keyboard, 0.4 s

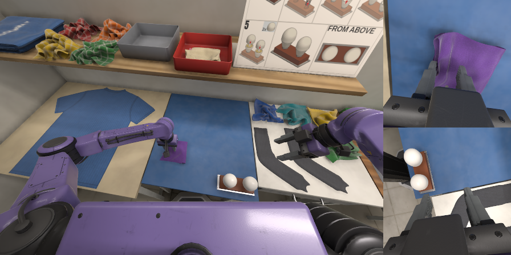R 336 450 191, -41 91 8, 20 0 98, 60. L -118 664 287, 0 100 -1, 100 0 -8, 38. Base. Head 0 57. Camera 695, 0 84 54, 100 0 0

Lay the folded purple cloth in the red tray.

L> f14
